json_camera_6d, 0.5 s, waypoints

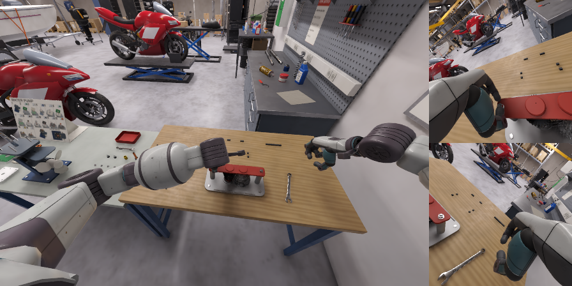R 426 81 620, 1 72 70, -14 -69 71, 8, tips 24 38 133, 26 78 135, 9 54 93. L -14 107 686, 1 71 70, 32 66 -68, 6, tips 24 -39 133, 26 -77 135, 9 -55 93. Base. Camera 671, 0 -72 -70
{"right": {"position": [0.426, 0.081, 0.620], "rotation": [-0.990, 0.106, -0.095, -0.142, -0.688, 0.712], "gripper": 0.008, "thumb": [0.024, 0.038, 0.133], "index": [0.026, 0.078, 0.135], "middle": [0.009, 0.054, 0.093]}, "left": {"position": [-0.014, 0.107, 0.686], "rotation": [0.948, -0.231, 0.220, 0.319, 0.663, -0.677], "gripper": 0.006, "thumb": [0.024, -0.039, 0.133], "index": [0.026, -0.077, 0.135], "middle": [0.009, -0.055, 0.093]}, "base": [0.000, 0.000, 0.000]}

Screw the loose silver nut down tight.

{"right": {"position": [0.425, 0.081, 0.620], "rotation": [-0.990, 0.107, -0.094, -0.142, -0.688, 0.712], "gripper": 0.009, "thumb": [0.024, 0.038, 0.133], "index": [0.026, 0.079, 0.135], "middle": [0.009, 0.054, 0.092]}, "left": {"position": [-0.015, 0.107, 0.685], "rotation": [0.949, -0.224, 0.224, 0.317, 0.667, -0.674], "gripper": 0.000, "thumb": [0.024, -0.044, 0.133], "index": [0.027, -0.071, 0.135], "middle": [0.009, -0.055, 0.093]}, "base": [0.000, 0.000, 0.000]}
